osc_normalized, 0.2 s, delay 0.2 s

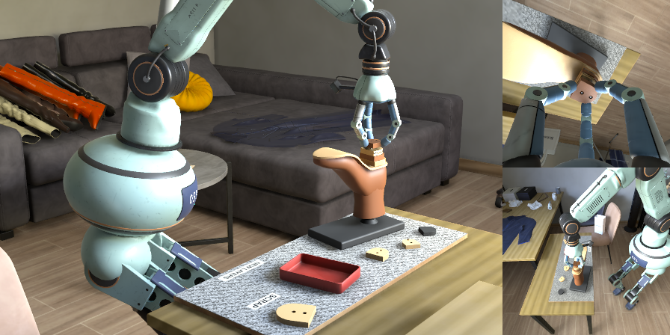R 483 -95 229, 0 0 -100, 70 71 -1, 33, tips 0 -25 146, 20 12 146, -22 13 147. Base. Camera 446 -1724 636, -14 95 -28, 99 14 -1

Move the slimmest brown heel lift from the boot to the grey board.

[0.042, -0.089, 0.069, 0.000, -0.002, 0.047, 0.74, 0.000, 0.000, 0.000, 0.000, 0.000, 0.000, 0.000, 0.000, 0.000, 0.000, 0.000, 0.000]
